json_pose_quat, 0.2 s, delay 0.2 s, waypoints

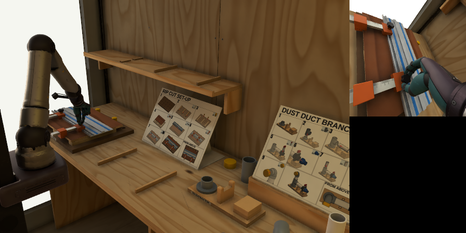R 437 382 102, -1 0 -100, 68 73 -1, 26, tips 15 26 124, 24 67 125, 7 66 125, -10 41 62, -21 40 56. Base. Camera -333 -1229 811, 62 69 -37, 74 -67 -1
{"arm": {"position": [0.437, 0.382, 0.102], "rotation": [0.004, -0.365, -0.931, 0.003], "gripper": 0.026, "thumb": [0.015, 0.026, 0.124], "index": [0.024, 0.067, 0.125], "middle": [0.007, 0.066, 0.125], "ring": [-0.010, 0.041, 0.062], "little": [-0.021, 0.040, 0.056]}, "base": [0.000, 0.000, 0.000]}

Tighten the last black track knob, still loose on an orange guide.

{"arm": {"position": [0.436, 0.383, 0.101], "rotation": [0.000, -0.508, -0.861, 0.005], "gripper": 0.010, "thumb": [0.015, 0.029, 0.124], "index": [0.023, 0.065, 0.125], "middle": [0.006, 0.064, 0.125], "ring": [-0.010, 0.041, 0.063]}}
